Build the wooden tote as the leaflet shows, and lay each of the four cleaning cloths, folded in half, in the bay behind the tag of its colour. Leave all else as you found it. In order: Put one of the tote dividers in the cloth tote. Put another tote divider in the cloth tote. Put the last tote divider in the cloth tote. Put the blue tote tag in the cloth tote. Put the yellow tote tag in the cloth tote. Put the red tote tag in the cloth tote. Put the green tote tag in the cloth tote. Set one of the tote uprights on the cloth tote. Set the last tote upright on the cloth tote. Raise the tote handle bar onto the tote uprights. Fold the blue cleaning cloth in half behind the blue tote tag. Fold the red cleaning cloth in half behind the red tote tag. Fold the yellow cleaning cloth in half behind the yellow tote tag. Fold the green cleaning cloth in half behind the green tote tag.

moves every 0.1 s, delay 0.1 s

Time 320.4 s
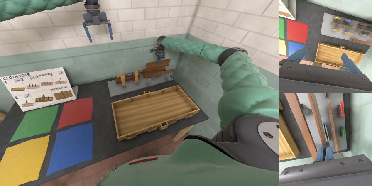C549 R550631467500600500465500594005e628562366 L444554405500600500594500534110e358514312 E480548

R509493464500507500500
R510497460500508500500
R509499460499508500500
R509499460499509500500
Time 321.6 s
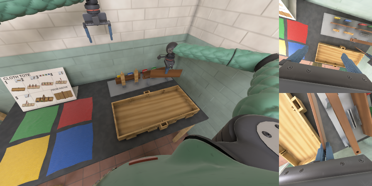C548 R561628423500600501499499600005e658559341 L443554406500600500594500534110e358514312 E480548

R510502460499511500500
R510503460500512500500
R510503461500512500500
R510502461500512500500
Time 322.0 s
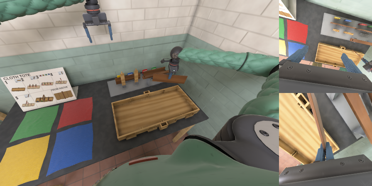C548 R566630405500600501518499598005e668558328 L443554406500600500594500534110e357514313 E480548

R510502461499511500500
R510502461499511500500
R510503461500511500500
R509502465500511500500
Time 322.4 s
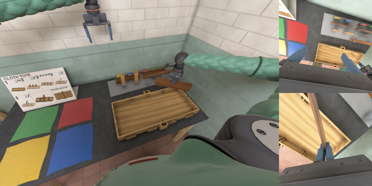C548 R570632389500600500533500594005e674556317 L443554406500600500594500534110e357514313 E480548

R508501470500509500500
R505500479500506500500
R504500485500504500500
R501499492
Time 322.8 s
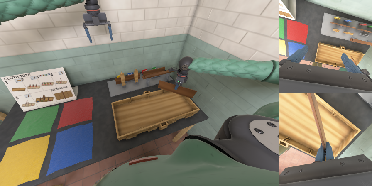C548 R573633380500600501543499590005e677555311 L443554406500600500594500534110e357514313 E480548

hold
hold
R499499499500501500500
R499500498500503500500
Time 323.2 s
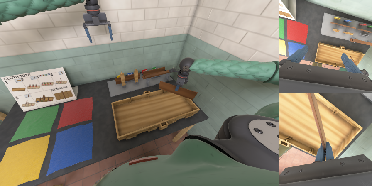C548 R573633378500600500545500589005e678554310 L443554406500600500594500534110e357514313 E480548

R499501497500506500500 L499498498
R498501497500508500500
R498502496500509500500
R498503496500511500500
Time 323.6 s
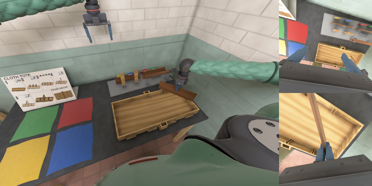C548 R573634377500600500552500585005e678554310 L443554406500600500594500534110e357514313 E480548

R498504496500512500500
R497504496500512500500
R497503496500512500500
R497503496500512500500
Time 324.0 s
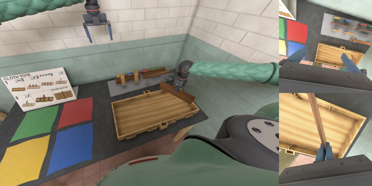C548 R572637376500600500568500574005e677555311 L443554406500600500594500534110e357514313 E480548

R498503496500512500500
R498504495500512500500
R498504495500512500500
R497504496500512500500
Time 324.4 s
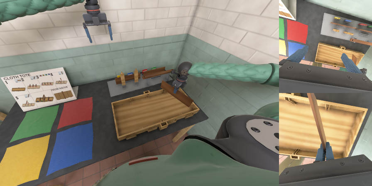C548 R572639375500600500578500563005e677555311 L443554406500600500594500534110e357514313 E480548

R497503496500512500500
R497503496500512500500
R497503496500512500500
R497504496500512500500
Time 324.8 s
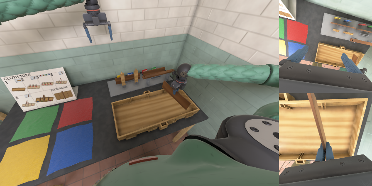C548 R571641374500600500588500547005e677556312 L443554406500600500594500534110e357514313 E480548

R498505496500513500500
R498506496500512500500
R499510497500507500500
R499514498500503500500
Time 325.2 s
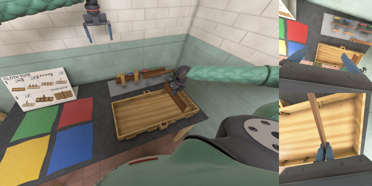C548 R570644373500600500594500533005e677557312 L443554406500600500594500534110e357514313 E480548

R499513498
R499509498
hold
R500500499
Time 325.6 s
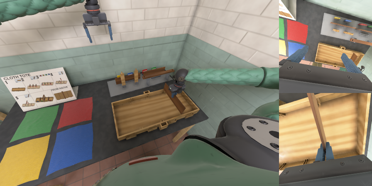C548 R570650373500600499595501532005e676558314 L443554406500600500594500534110e357514313 E480548

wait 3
R499499499
R499500499
R499502499
R500503499
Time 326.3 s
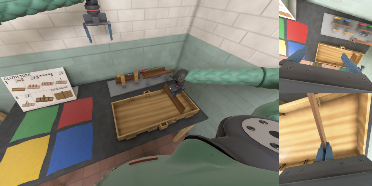C548 R570650373500600499595501532005e676558314 L443554406500600500594500534110e357514313 E480548

R500504498e497500508
R499504498
R499504499
R500505498
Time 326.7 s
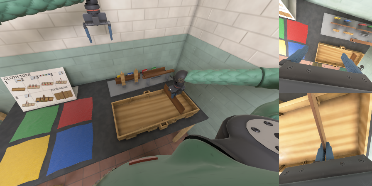C548 R570652373499600500595501532005e675558315 L443554406500600500594500534110e357514313 E480548

R500504498
R499504498
R499504499
R500504499
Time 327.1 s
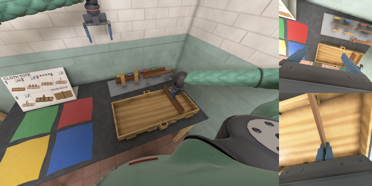C548 R570655373500600499595501532005e675558315 L443554406500600500594500534110e357514313 E480548

R500504499
R500504499
R499504499
R499504498
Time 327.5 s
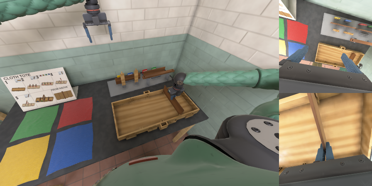C548 R570657373500600499595501532005e675559316 L443554406500600500594500534110e357514313 E480548

R500504498501500499500
R500505499
R499504499
R499504499
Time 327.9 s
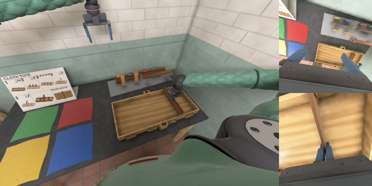C548 R570660373500600500595500532005e674560317 L443554406500600500594500534110e358514313 E480548

R499504499
R500504499
R500503499
R499503499
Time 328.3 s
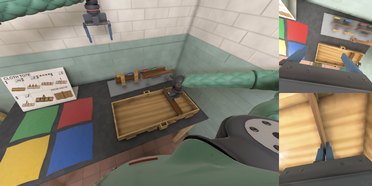C548 R570662373500600500595500532005e674560318 L443554406500600500594500534110e358514313 E480548

R499502498
R499498499
R500498499
hold
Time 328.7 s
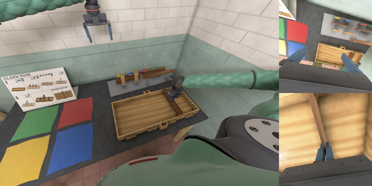C548 R570663373501600500595499532005e674561318 L443554406500600500594500534110e358514313 E480548

hold
hold
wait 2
R499500498
R499503498
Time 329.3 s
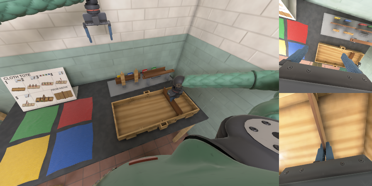C548 R570663373500600500595500532005e674560318 L443554406500600500594500534110e358514313 E480548

R500506498
R500507499
hold
R500506499
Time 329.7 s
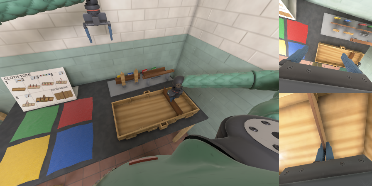C548 R570663374501600500595499532005e674561319 L443554407500600500594500534110e358514314 E480548

hold
hold
hold
hold
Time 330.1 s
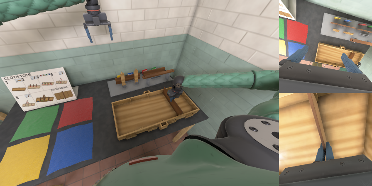C548 R570663374500600500595500532005e674561319 L443554407500600500594500534110e358514314 E480548

hold
R500501499
R500504499
R499503498
R499502498
hold
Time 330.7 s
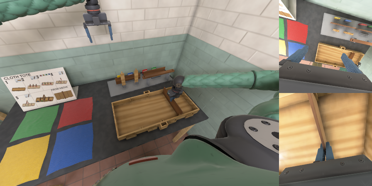C548 R570663373500600500595500532005e674561318 L443554407500600500594500534110e358514314 E480548

R500501498
hold
hold
R499500498
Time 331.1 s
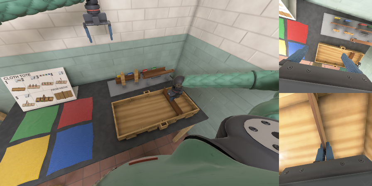C548 R570663373500600500595500532005e674561318 L443554407500600500594500534110e358514313 E480548

hold
R499499498
hold
R500498499
hold
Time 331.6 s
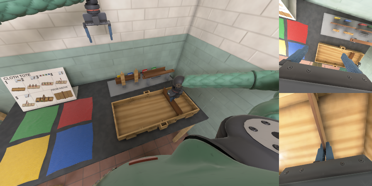C548 R570663373501600500595499532005e674561318 L443554406500600500594500534110e358514313 E480548

hold
hold
R499497498
hold
R499497499
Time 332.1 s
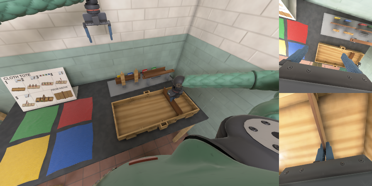C548 R570663373500600500595500532005e674561318 L443554406500600500594500534110e358514313 E480548

R500497499
hold
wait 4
R499499499
hold
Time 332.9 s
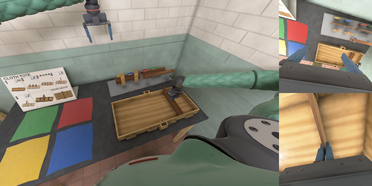C548 R570662373500600500595500532005e674560317 L443554406500600500594500534110e358514313 E480548

hold
hold
R499500499
R499502499
R499505498
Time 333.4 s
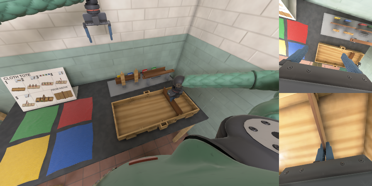C548 R570663373500600500595500532005e674561318 L443554406500600500594500534110e358514313 E480548

R500506498
R500509498
R500511498
R500512498
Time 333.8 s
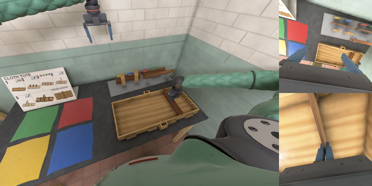C548 R570663374501600500595499532005e674561319 L443554407500600500594500534110e358514314 E480548

hold
R500513498
hold
hold
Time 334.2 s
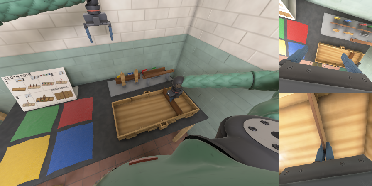C548 R570664374501600501595499532006e674561319 L443554407500600500594500534110e358514315 E480548

R500510498
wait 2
R500498498
R500497498499500500521
hold
R499497497500500500500
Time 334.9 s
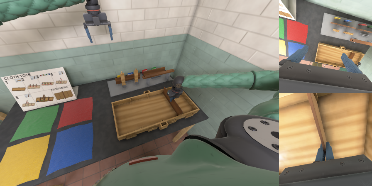C548 R570664374500600500595500532011e674561318 L443554407500600500594500534110e358514314 E480548

hold
hold
hold
hold
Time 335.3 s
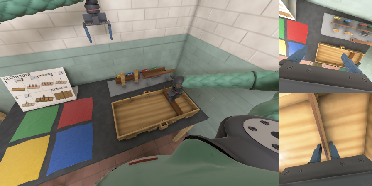C548 R570663373500600500595500532026e674561318 L443553406500600500594500534110e357514313 E480548

hold
R500499499
hold
R500493498
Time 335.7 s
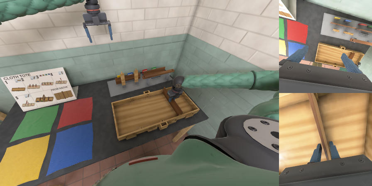C548 R570663373500600500595500532026e674561318 L443554406500600500594500534110e358514313 E480548

R499486498
R499477499
R499469500
R500461500
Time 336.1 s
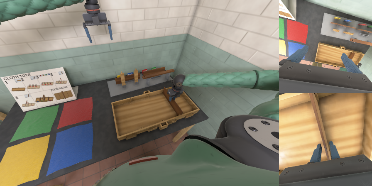C548 R570659373500600500595500532026e674560316 L443554406500600500594500534110e357514313 E480548

R499457501
R497461508500497500500
R495469515500494500500
R493481524500489500500
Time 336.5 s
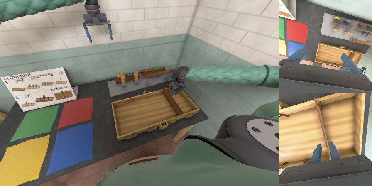C548 R570643375500600500594500533026e676557314 L443554406500600500594500534110e357514313 E480548

R491490532500485500500
R490496537500483500500
R490498539500483500500e482505531
R490498539500483500500
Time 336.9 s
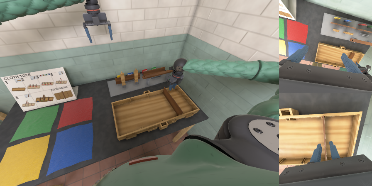C548 R567638387500600500586500551026e672558321 L443554407500600500594500534110e358514313 E480548

R490497539501482500500
R490498537501482500500
R490498539501482500500
R490498540500483500500
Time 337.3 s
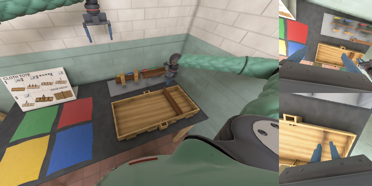C548 R563638403500600500571500571026e665560331 L443553406500600500594500534110e358514313 E480548

R490499540500483500500
R489499540501482500500
R489498539501482500500e473505529
R490497539501483499500e472504529
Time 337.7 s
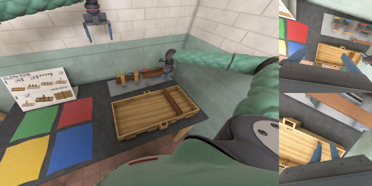C548 R559638422499600499548501588026e655562344 L443554406500600500594500534110e358514312 E480548

R490498538501483499500e471503529
R490499539501483500500
R490497540501482500500
R490497540501482500500
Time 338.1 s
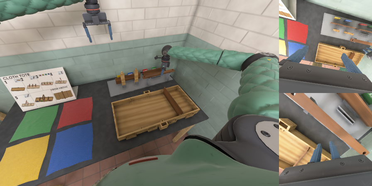C549 R556638437500600499528501596026e648562351 L443553406500600500594500534110e358514312 E480548

R490498539501482500500
R490499539501483500500
R489498539501483500500e461505528
R489498539501483500500e460503527
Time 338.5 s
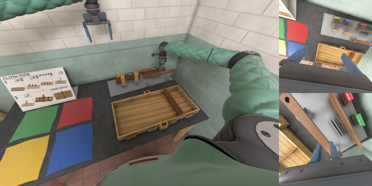C549 R552638454500600500503500600026e637564360 L443553406500600500594500534110e358513312 E480548

R490498539501482500500
R491500537501482499500
R491503536501483499500
R492511528501488500500
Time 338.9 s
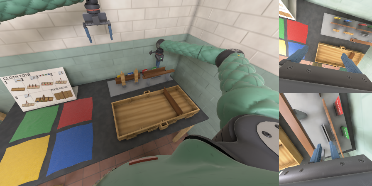C549 R548638470500600499478500597026e624565369 L443554406500600500594500534110e358514312 E480548

R494521519501492500500
R498532509501496500500e472517512
R499539503
R500538500
